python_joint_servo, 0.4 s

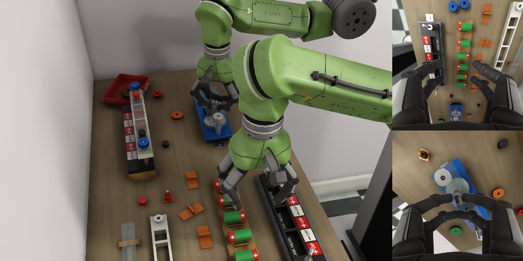R joints -2 -5 8 101 132 131 164, 417 -188 74, 0 0 -100, 86 -50 0, 12, tips 18 -14 130, 18 14 130, -18 5 131, -18 -6 131. L joints -5 -22 50 82 125 142 -50, 426 165 150, 0 0 -100, 100 0 0, 55, tips 18 36 146, 18 -36 146, -18 -36 147, -18 36 146. Torso joints 834. Base. Camera 587 585 683, -11 -74 -66, -98 17 -3
right.servo_j([-0.028, -0.088, 0.145, 1.759, 2.310, 2.287, 2.866])
right.gripper.move(0.012)
right.move_thumb(0.018, -0.014, 0.130)
right.move_index(0.018, 0.014, 0.130)
right.move_middle(-0.018, 0.005, 0.131)
right.move_ring(-0.018, -0.006, 0.131)
left.servo_j([-0.095, -0.389, 0.879, 1.425, 2.177, 2.472, -0.870])
left.gripper.move(0.055)
left.move_thumb(0.018, 0.036, 0.146)
left.move_index(0.018, -0.036, 0.146)
left.move_middle(-0.018, -0.036, 0.147)
left.move_ring(-0.018, 0.036, 0.146)
torso.move(0.834)
base.move(0.000, 0.000, 0.000)

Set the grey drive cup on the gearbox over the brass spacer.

right.servo_j([-0.028, -0.086, 0.139, 1.755, 2.319, 2.273, 2.875])
right.gripper.move(0.000)
right.move_thumb(0.018, -0.005, 0.126)
right.move_index(0.018, 0.001, 0.124)
right.move_middle(-0.018, -0.008, 0.123)
right.move_ring(-0.018, 0.007, 0.122)
left.gripper.move(0.056)
left.move_thumb(0.018, 0.035, 0.146)
